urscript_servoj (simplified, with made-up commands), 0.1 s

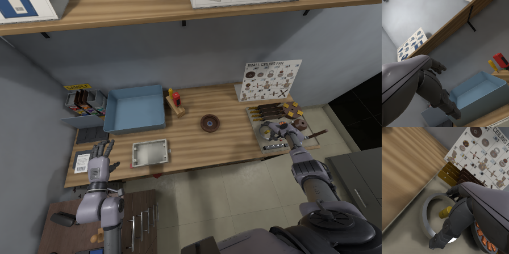R joints 9 43 41 77 -32 -45, 376 -669 23, 0 0 -100, 99 -17 0, 96, tips 16 -16 121, 27 111 121, 5 111 123, -16 106 122, -39 100 104. L joints -25 17 131 12 -23 4, 448 280 328, 70 -12 -71, -70 12 -71, 96, tips 15 12 123, 26 -105 124, 5 -106 125, -16 -106 122, -40 -102 103. Torso joints 625. Base. Head -18 66. Camera 216 -18 915, 39 -13 -91, -31 -95 0
right: servoj([0.1542, 0.7451, 0.7129, 1.3423, -0.5668, -0.7923])
right: rq_move(0)
right: set_thumb([0.016, -0.016, 0.121])
right: set_index([0.027, 0.111, 0.121])
right: set_middle([0.005, 0.111, 0.123])
right: set_ring([-0.016, 0.106, 0.122])
right: set_little([-0.039, 0.100, 0.104])
left: servoj([-0.4317, 0.2953, 2.2935, 0.2114, -0.4041, 0.0654])
left: rq_move(0)
left: set_thumb([0.015, 0.012, 0.123])
left: set_index([0.026, -0.105, 0.124])
left: set_middle([0.005, -0.106, 0.125])
left: set_ring([-0.016, -0.106, 0.122])
left: set_little([-0.040, -0.102, 0.103])
set_torso([0.625])
set_base([0.000, 0.000, 0.0000])
set_head([-0.3138, 1.1522])

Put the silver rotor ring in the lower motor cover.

right: servoj([0.1061, 0.7591, 0.7864, 1.3172, -0.5602, -0.7215])
right: set_thumb([0.015, -0.004, 0.123])
right: set_index([0.025, 0.098, 0.126])
right: set_middle([0.005, 0.102, 0.125])
right: set_ring([-0.016, 0.103, 0.123])
right: set_little([-0.040, 0.099, 0.105])
left: servoj([-0.4319, 0.2938, 2.2945, 0.2120, -0.4053, 0.0639])
set_head([-0.3116, 1.1520])
